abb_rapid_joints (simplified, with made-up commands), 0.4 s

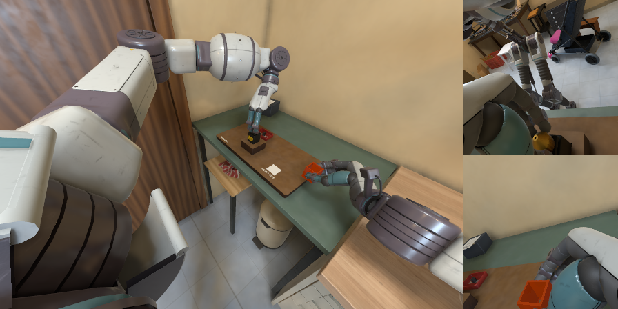R joints 107 35 -92 127 22 -50 134, 616 176 94, 1 82 -57, 100 -1 0, 34, tips 21 29 153, 29 83 154, 5 82 155. L joints 141 64 -117 87 129 -107 -126, 617 470 120, 0 0 -100, 85 53 0, 25, tips 21 -34 153, 35 -79 154, 9 -80 155. Torso joints 419. Base. Camera 193 67 469, 45 60 -66, 80 -60 0
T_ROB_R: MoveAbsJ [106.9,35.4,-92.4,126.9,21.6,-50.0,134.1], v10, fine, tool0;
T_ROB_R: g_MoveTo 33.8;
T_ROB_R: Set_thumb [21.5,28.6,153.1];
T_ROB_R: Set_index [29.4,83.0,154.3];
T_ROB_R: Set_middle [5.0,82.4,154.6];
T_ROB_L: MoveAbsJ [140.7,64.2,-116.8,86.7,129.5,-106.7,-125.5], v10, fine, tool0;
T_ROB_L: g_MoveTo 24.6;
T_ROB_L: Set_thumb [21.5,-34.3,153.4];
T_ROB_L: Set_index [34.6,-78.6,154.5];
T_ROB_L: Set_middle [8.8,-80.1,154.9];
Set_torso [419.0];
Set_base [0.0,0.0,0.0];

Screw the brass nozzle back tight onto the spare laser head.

T_ROB_R: MoveAbsJ [106.7,35.5,-92.5,126.8,21.4,-49.8,134.1], v10, fine, tool0;
T_ROB_R: g_MoveTo 19.3;
T_ROB_R: Set_thumb [22.8,57.5,145.1];
T_ROB_R: Set_index [29.2,65.1,148.2];
T_ROB_R: Set_middle [6.1,70.7,149.9];
T_ROB_L: MoveAbsJ [143.3,74.9,-116.6,92.3,133.2,-84.4,-87.2], v150, fine, tool0;
T_ROB_L: g_MoveTo 35.7;
T_ROB_L: Set_thumb [21.5,-30.6,153.4];
T_ROB_L: Set_index [33.6,-86.8,154.5];
T_ROB_L: Set_middle [8.8,-85.2,154.9];
Set_torso [420.6];
Set_base [0.2,0.0,0.0];
